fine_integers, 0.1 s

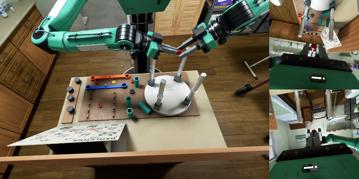R 492 72 383, 3 92 -39, -100 1 -4, 4. L 494 108 373, -3 -74 -67, 100 -4 0, 34. Base. Camera 916 -107 766, -54 0 -84, 8 100 -5
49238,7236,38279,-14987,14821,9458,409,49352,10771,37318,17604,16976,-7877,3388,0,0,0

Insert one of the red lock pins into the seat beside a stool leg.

49233,7233,38286,-14988,14822,9458,16,49358,10647,37140,17597,16981,-7875,3388,5,5,2
